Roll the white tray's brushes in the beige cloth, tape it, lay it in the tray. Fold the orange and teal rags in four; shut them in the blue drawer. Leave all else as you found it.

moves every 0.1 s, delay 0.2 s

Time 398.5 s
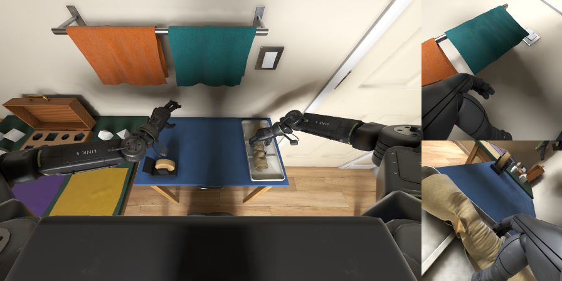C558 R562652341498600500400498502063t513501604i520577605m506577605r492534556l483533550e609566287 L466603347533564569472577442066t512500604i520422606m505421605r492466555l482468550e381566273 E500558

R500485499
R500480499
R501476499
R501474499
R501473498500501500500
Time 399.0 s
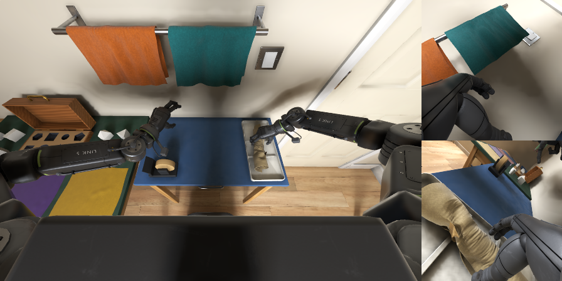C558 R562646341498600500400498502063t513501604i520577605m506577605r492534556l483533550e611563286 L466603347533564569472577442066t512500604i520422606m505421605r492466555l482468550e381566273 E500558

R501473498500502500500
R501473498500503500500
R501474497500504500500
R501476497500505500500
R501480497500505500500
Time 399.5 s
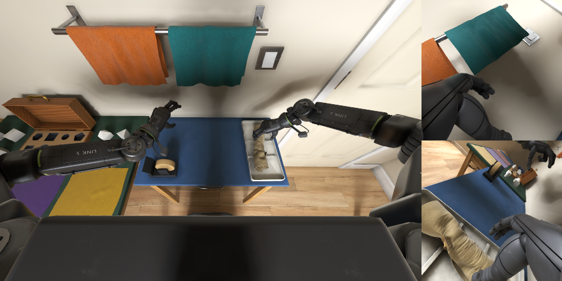C558 R563634341498600500400498505063t513501604i520577605m506577605r492534556l483533550e615557283 L466603347533564569472577442066t512500604i520422606m505421605r492466555l482468550e381566273 E500558

R500485498500504500500
R500490498
R500494499500501500500
hold
hold
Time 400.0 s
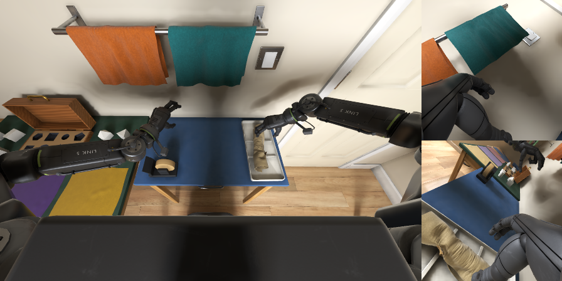C558 R563628340498600500401498510063t513501604i520577605m506577605r492534556l483533550e617554280 L466603347533564569472577442066t512500604i520422606m505421605r492466555l482468550e381566273 E500558

hold
R500500495t500496500i500504500m500505500
R499501490500499501500
R499503485500497501500
R499505481500496502500
R498507478500496502500
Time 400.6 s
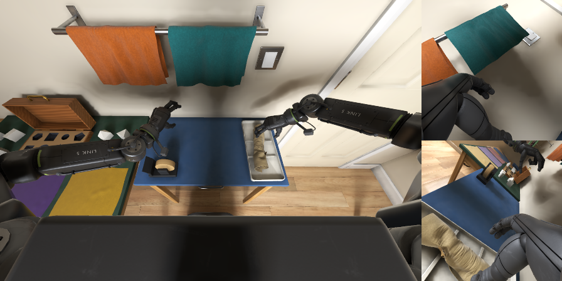C558 R563629338498600500400498509071t512497604i520581605m506582605r492534556l483533550e618554279 L466603347533564569472577442066t512500604i520422606m505421605r492466555l482468550e381566273 E500558

R498509477500496502500
R498512477500496501500
R498514479500496501500
R498518483
R498522488
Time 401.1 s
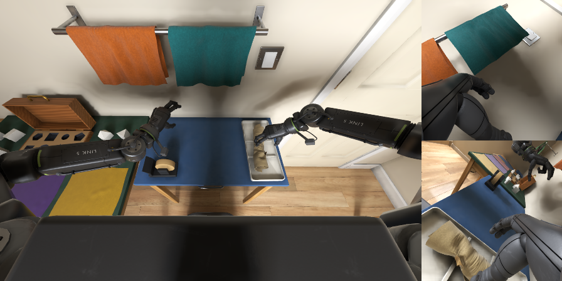C558 R562633329495600500400495503072t512497604i520581605m506582605r492534556l483533550e620555275 L466603347533564569472577442066t512500604i520422606m505421605r492466555l482468550e381566273 E500558

R498524493
R498524496
R498522497
R499518498
R499513498
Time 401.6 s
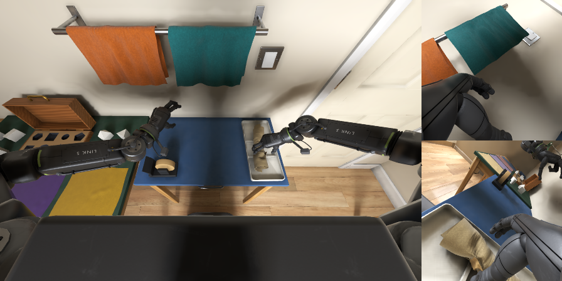C558 R561644325495600500400495502072t512497604i520581605m506582605r492534556l483533550e619560276 L466603347533564569472576442066t512500604i520422606m505421605r492466555l482468550e381566273 E500558

R500509498
hold
hold
hold
R500499500t500503500i500496500m500497500
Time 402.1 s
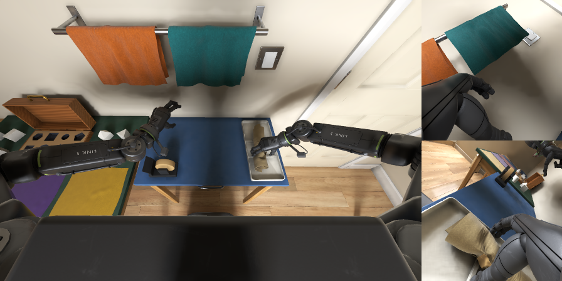C558 R561647325495600500400495502072t512497604i520581605m506582605r492534556l483533550e618562276 L466603347533564569472576442066t512500604i520422606m505421605r492466555l482468550e381566273 E500558

R500499502t500505500i500494500m500494500
Rt500505500i500494500
Rt500505500i500494500m500495500
Rt500505500i500494500m500495500
Rt500505500i500494500m500495500
Rt500505500i500494500m500495500
Rt500504500i500494500m500495500
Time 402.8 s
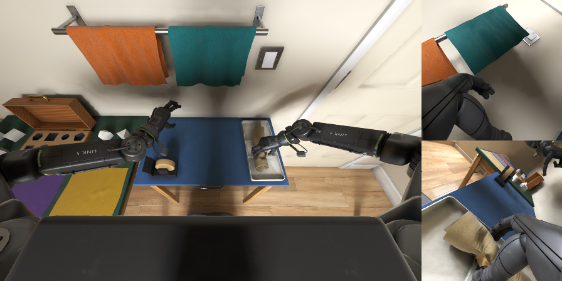C558 R561647326495600500400495502055t513505605i520571605m506574605r492534556l483533550e618562277 L466603347533564569472576442066t512500604i520422606m505421605r492466555l482468550e381566273 E500558

Rt500504500i500495500m500495500
Rt500504500i500495500m500495500
Rt500504500i500495500m500495500
Rt500504500i500495500m500495500
Rt500504500i500496500m500495500
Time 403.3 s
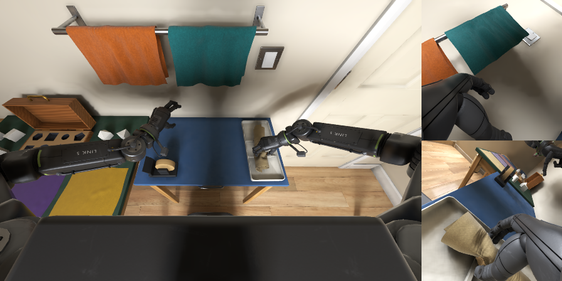C558 R561647326495600500400495502040t513511605i520563605m505565605r492534556l483533550e618562277 L466603347533564569472577442066t512500604i520422606m505421605r492466555l482468550e381566273 E500558

Rt500504500i500496500m500496500
Rt500505500i500496500m500496500
Rt500505500i500495500m500496500
R499499499t500505500i500495500m500496500
Rt500505500i500495500m500496500
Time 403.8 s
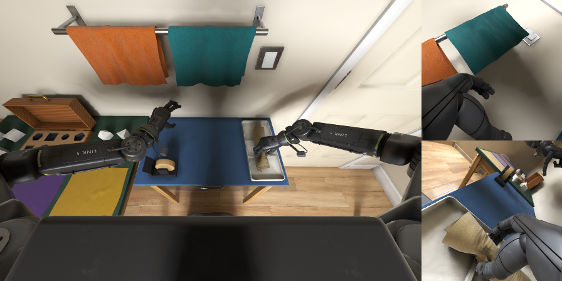C558 R561647326495600500400495502030t513516605i520558605m505559605r492534556l483533550e618562277 L466603347533564569472577442066t512500604i520422606m505421605r492466555l482468550e381566273 E500558

Rt500505500i500495500m500496500
Rt500506500i500494500m500496501
Rt500506499i500494499m500495500
Rt500507499i499493499m500495500
Rt500507499i499493499m500494499
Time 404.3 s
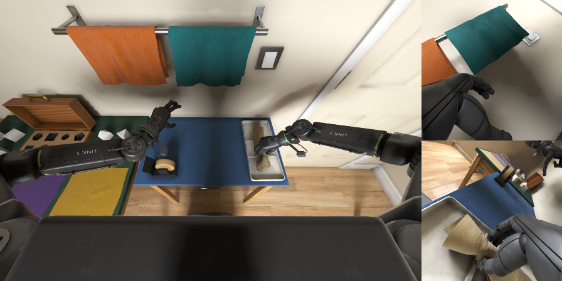C558 R561647326495600500400495502019t513521605i521552606m505554606r492534556l483533550e618562277 L466603347533564569472577442066t512500604i520422606m505421605r492466555l482468550e381566273 E500558

Rt500501500m500494500
Ri499498499m500494499
Rm500493499
Rm500493499
Rm499493499
